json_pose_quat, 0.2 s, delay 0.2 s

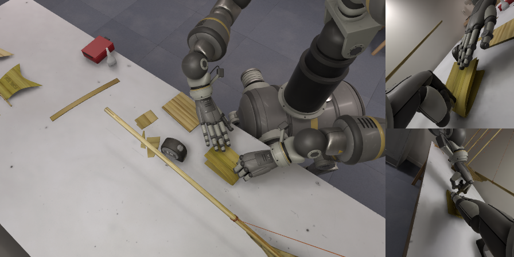R 454 189 764, -3 15 -99, -26 96 15, 26, tips 47 87 62, 22 122 79, 3 128 87, -15 122 82, -33 103 71. L 405 330 768, 33 2 -94, -94 -6 -33, 0, tips 18 -37 67, 14 -40 105, 5 -36 62, -8 -33 55, -18 -32 50. Camera 578 566 1466, -8 -48 -87, -99 14 1
{"right": {"position": [0.454, 0.189, 0.764], "rotation": [0.004, 0.130, -0.989, -0.075], "gripper": 0.026, "thumb": [0.047, 0.087, 0.062], "index": [0.022, 0.122, 0.079], "middle": [0.003, 0.128, 0.087], "ring": [-0.015, 0.122, 0.082], "little": [-0.033, 0.103, 0.071]}, "left": {"position": [0.405, 0.330, 0.768], "rotation": [0.123, -0.720, 0.673, -0.115], "gripper": 0.000, "thumb": [0.018, -0.037, 0.067], "index": [0.014, -0.040, 0.105], "middle": [0.005, -0.036, 0.062], "ring": [-0.008, -0.033, 0.055], "little": [-0.018, -0.032, 0.050]}}

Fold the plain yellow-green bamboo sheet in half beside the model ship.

{"right": {"position": [0.467, 0.203, 0.782], "rotation": [-0.004, 0.235, -0.972, 0.003], "gripper": 0.025, "index": [0.022, 0.122, 0.080], "middle": [0.003, 0.129, 0.085]}, "left": {"position": [0.403, 0.330, 0.758], "rotation": [0.117, -0.721, 0.674, -0.110], "thumb": [0.018, -0.038, 0.068], "index": [0.015, -0.041, 0.105]}}
